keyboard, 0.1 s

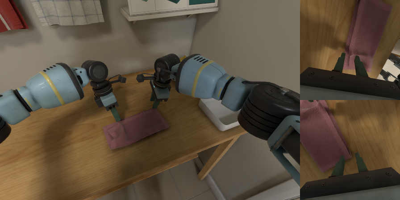R 18 467 452, -21 97 8, -23 -13 96, 33. L -142 470 375, 23 96 -18, 45 -27 -85, 29. Base. Head 0 45. Camera 521, 0 71 71, 100 0 0

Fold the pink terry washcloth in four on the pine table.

R> r4 k1 e4 z3 L> r3 q1
